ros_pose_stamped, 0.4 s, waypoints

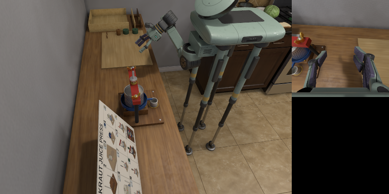R 576 -8 264, 73 5 -68, 7 -100 0, 78. Base. Camera 709 1066 907, -11 -69 -71, -99 15 1
pose: {position: {x: 0.5761, y: -0.0076, z: 0.2636}, orientation: {x: -0.915, y: -0.033, z: -0.402, w: 0.014}}
gripper: {position: 0.0778}
base: {forward: 0.0000, left: 0.0000, turn_left: 0.000}

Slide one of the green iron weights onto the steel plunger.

pose: {position: {x: 0.5599, y: -0.1554, z: 0.2262}, orientation: {x: -0.914, y: 0.090, z: -0.393, w: -0.040}}
base: {forward: 0.0000, left: -0.0001, turn_left: 0.000}
